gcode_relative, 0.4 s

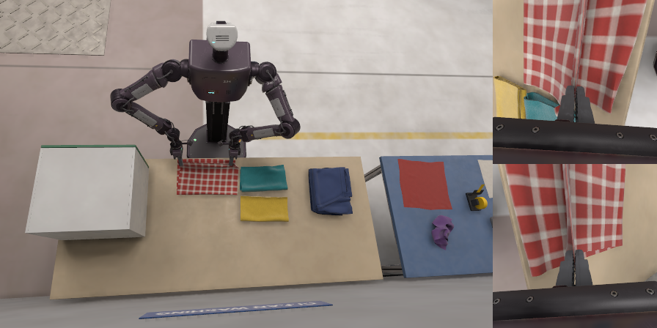R 356 -229 884, 55 15 -82, 83 0 56, 2. L 356 77 885, 56 -12 -82, -83 -1 -56, 2. Base. Camera 987 -37 2686, -33 11 -94, 4 99 10

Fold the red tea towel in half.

T1 G91 G1 X-14.8 Y1.2 Z-10.7 A-0.1 B-0.4 C0.3 S3.5
T2 G91 G1 X-14.8 Y1.9 Z-10.9 A0.4 B-0.5 C0.0 S0.0
